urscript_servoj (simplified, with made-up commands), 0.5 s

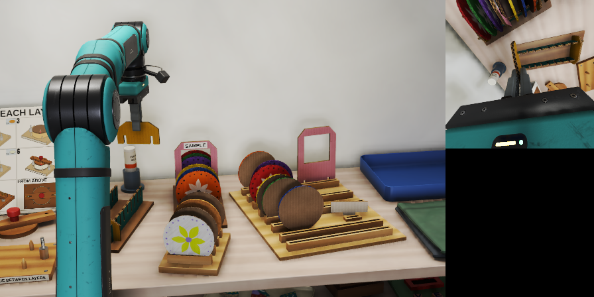R joints 5 15 76 0 88 -82, 807 -70 228, 0 -1 -100, -97 23 0, 5. Camera -861 -190 716, 95 -6 -32, -7 -100 -3
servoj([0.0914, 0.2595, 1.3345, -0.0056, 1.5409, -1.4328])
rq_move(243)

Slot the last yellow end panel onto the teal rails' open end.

servoj([0.0474, 0.2697, 1.5109, -0.0024, 1.3571, -1.3638])
rq_move(255)
